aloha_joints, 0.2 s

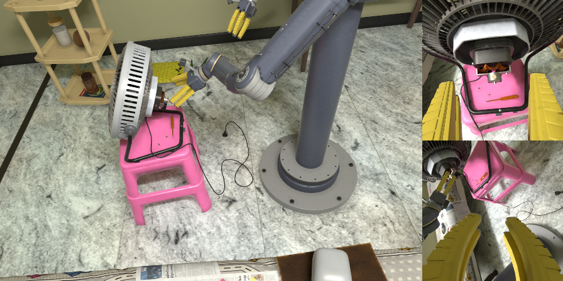R joints -25 49 -9 123 66 -46 -111, 365 -296 758, 50 50 -70, -37 -61 -70, 41. L joints 42 13 -91 77 3 -78 -59, 654 15 689, 86 1 -52, 1 -100 1, 110. Camera 424 1111 1589, 6 -67 -74, -100 2 -10
[0.734, 0.233, -1.582, 1.351, 0.058, -1.355, -1.025, 1.00, -0.439, 0.854, -0.165, 2.148, 1.146, -0.806, -1.930, 0.37]

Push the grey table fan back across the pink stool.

[0.681, 0.320, -1.571, 1.547, 0.035, -1.463, -1.022, 1.00, -0.438, 0.853, -0.165, 2.148, 1.144, -0.808, -1.927, 0.36]
